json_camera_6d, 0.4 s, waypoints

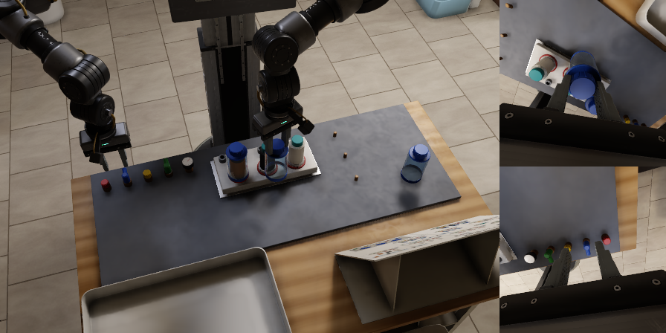R -342 -8 1272, 2 59 80, -97 22 -14, 38. L 67 -53 1222, 3 59 80, -85 44 -30, 37. Base. Camera 1200, -3 -59 -81
{"right": {"position": [-0.342, -0.008, 1.272], "rotation": [0.259, 0.773, -0.579, -0.965, 0.222, -0.137], "gripper": 0.038}, "left": {"position": [0.067, -0.053, 1.222], "rotation": [0.533, 0.673, -0.513, -0.846, 0.442, -0.299], "gripper": 0.037}, "base": [0.000, 0.000, 0.000]}

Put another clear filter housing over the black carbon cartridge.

{"right": {"position": [-0.342, -0.008, 1.272], "rotation": [0.260, 0.773, -0.579, -0.965, 0.222, -0.137], "gripper": 0.038}, "left": {"position": [0.055, -0.105, 1.215], "rotation": [0.859, 0.397, -0.323, -0.511, 0.699, -0.500], "gripper": 0.000}, "base": [0.000, 0.000, 0.000]}
